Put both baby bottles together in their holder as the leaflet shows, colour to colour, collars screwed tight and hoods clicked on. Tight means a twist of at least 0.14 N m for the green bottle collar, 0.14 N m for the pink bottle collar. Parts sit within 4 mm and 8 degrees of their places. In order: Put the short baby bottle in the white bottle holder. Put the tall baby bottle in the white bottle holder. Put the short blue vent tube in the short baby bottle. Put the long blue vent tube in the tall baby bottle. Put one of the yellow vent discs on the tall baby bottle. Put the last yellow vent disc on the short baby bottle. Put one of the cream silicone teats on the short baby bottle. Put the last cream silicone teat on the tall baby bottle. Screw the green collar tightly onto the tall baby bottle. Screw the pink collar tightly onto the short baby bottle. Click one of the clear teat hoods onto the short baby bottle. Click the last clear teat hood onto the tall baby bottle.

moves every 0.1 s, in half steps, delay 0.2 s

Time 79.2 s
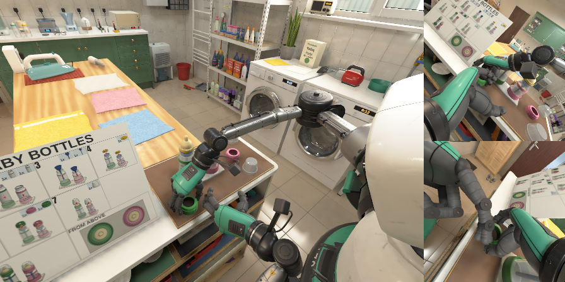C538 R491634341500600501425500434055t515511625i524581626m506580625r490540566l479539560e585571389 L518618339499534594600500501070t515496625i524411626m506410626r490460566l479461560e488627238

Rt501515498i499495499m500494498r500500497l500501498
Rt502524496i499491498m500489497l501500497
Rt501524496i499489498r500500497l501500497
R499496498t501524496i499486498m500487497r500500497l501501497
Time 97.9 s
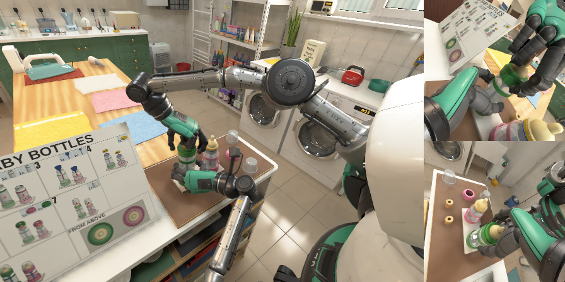C538 R487599368500600500600500503068t515506624i523588625m506589625r490541560l479540554e542539351 L488618367463534586592500539051t515486625i524420625m506419625r490457556l478458551e501628261

R500498500502460499500r500500504e513486506
R500498500502430499500t500501500l500500502
R500498500500406500500
R500498500500392500500r500500501l500500502e548454524
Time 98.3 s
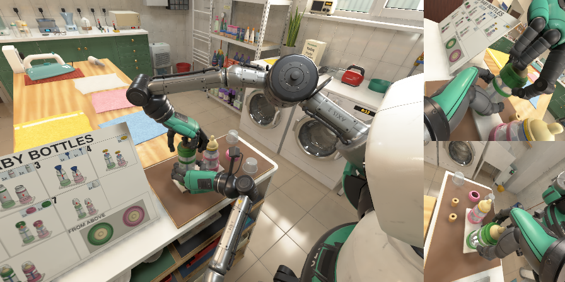C538 R487599368500600500598500522068t515505624i523588625m506588625r490540565l478540557e543538352 L488618367463534586592500539051t515486624i524420625m506419625r490457556l478458551e501628261

R500498500503388501500e560468545
R500498500503388501500e569488565
R498496501503388501500l501499501
R498498501502388499500
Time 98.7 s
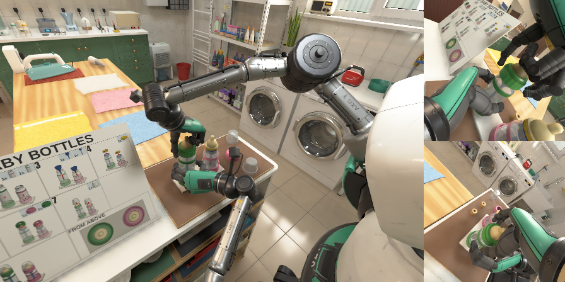C538 R487600368500600500554500584068t515506624i523588625m506588625r490540566l478540559e553530358 L488618367463534587592500539051t515486624i524420625m506419625r490457556l478458551e501628261

R500498500502388499500
R500498500500388500500e590506554
R500498500501390502500
R502500499501390502500e591530551
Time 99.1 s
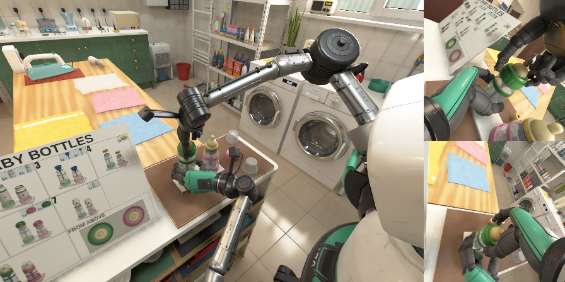C538 R487599368500600501475500597068t515506624i523588625m506588625r490540566l479539560e569529370 L488618367463534587592500539051t515486624i524420625m506419625r490457556l478458551e501628261

R501500502500388500500
R501500502500394500500
R501502504500404500500e548548530
R501502504500410500500
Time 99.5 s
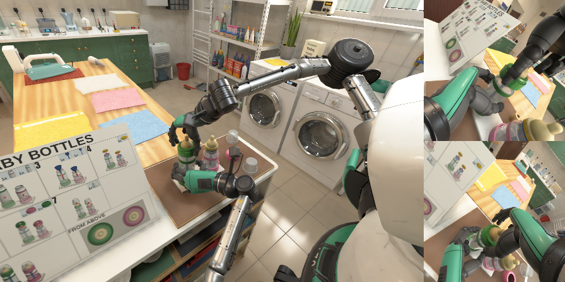C538 R487599368501600501412500548068t515506624i523588625m506588625r490540566l479539560e587534381 L488618367463534587592500539051t515486624i524420625m506419625r490457556l478458551e501627261

R499502503500412500500e508564525
R499500503498412501500e490584527
R501504502497406499500e470586518
R503504503497396499500
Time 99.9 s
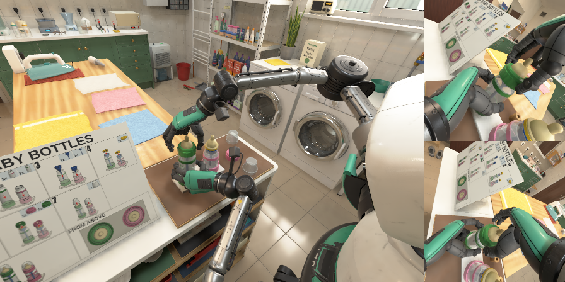C538 R487599368500600502401500483068t515506624i523588625m506588625r490540566l479539560e594545386 L488618367463534586592500539051t515486624i524420625m506419625r490457556l478458551e501628261

R502504499499390498500
R501502497499388498500
R501504496499386496500e396516468
R501502496499386496500
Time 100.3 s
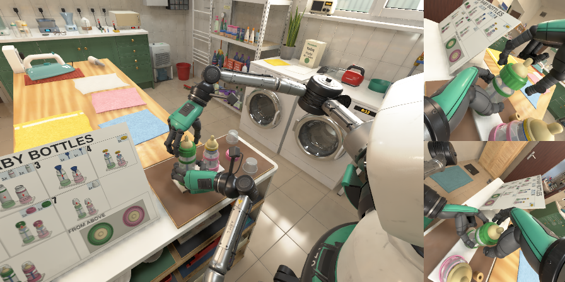C538 R487599368499600502440501420068t515506624i523588625m506588625r490540566l479539560e584559388 L488618367463534586592500539051t515486624i524420625m506419625r490457556l478458551e501628261

R501500496499400498500e403490451
R501502496499420498500
R501500497501448497500
hold
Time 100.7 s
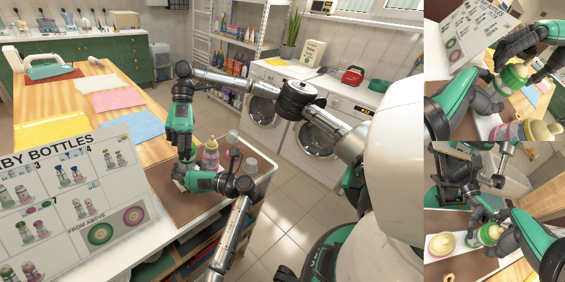C538 R487599368498600500511500401068t515506624i523588625m506588625r490540566l479539560e564561380 L488618367463534587592500539051t515486624i524420625m506419625r490457556l478458551e501628262

R502498499501494497500
hold
Rt500502500
Rt500506500i500495500m500495500
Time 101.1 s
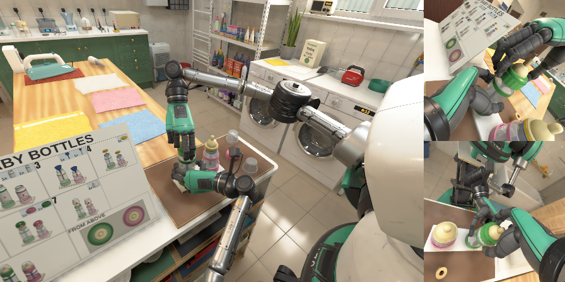C538 R487599368499600500527501404068t515506624i523588625m506588625r490540566l479539560e557560376 L488618367463534586592500539051t515486624i524420625m506419625r490457556l478458551e501628262

hold
Rt500505500i500495500m500495500
Rt499504500i500495500m500495500
Rt499504500i500495500m500495500
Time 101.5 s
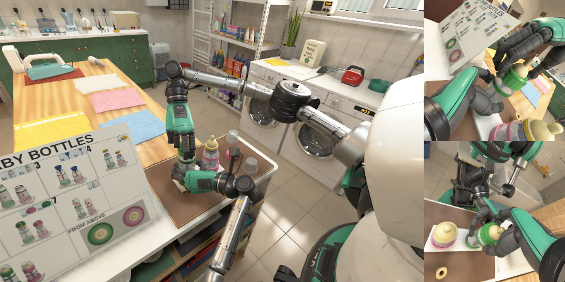C538 R487599368500600501527501404058t516511624i523584625m506584625r490540566l479539560e557560376 L488618367463534586592500539051t515486624i524420625m506419625r490457556l478458551e501628261

Rt500499500i501500500m500495500
R500500500500516500500t500505500i500498500m500499500
R500500500500540500500t501515498i499494499m500496499r500500497l500500498
R501500502498568501500t502524497i499489499m500492498e564496540
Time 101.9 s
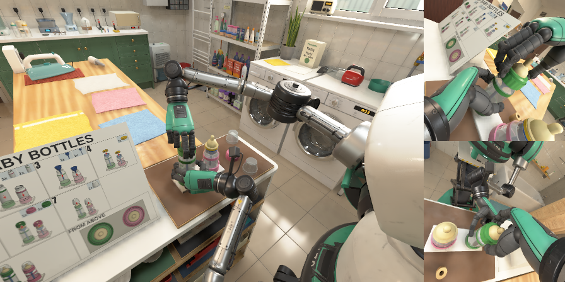C538 R487599367500600501526501404055t515511624i524581625m506580625r490540566l479539560e557560376 L488618367463534586592500539051t515486624i524420625m506419625r490457556l478458551e501628261

R501498502498594501500t502523496i499489499m500490498r500500497l501500497
R501498502498608501500t502524496i499487499m500488498r500500497
R500498500499612503500l501501497e605488536
R499498498499610503500r500500497
